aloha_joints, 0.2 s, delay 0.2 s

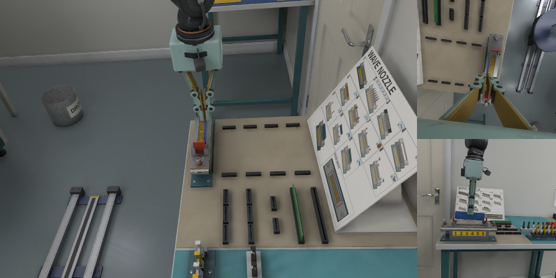R joints -30 47 90 3 42 -62, 773 445 155, 0 4 -100, -100 0 0, 2. Torso joints 223. Camera 868 -335 766, -9 73 -67, 100 4 -9
[-0.528, 0.826, 1.571, 0.048, 0.729, -1.076, 0.01, 0.223]

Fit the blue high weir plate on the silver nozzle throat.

[-0.527, 0.831, 1.571, 0.048, 0.724, -1.086, 0.00, 0.223]
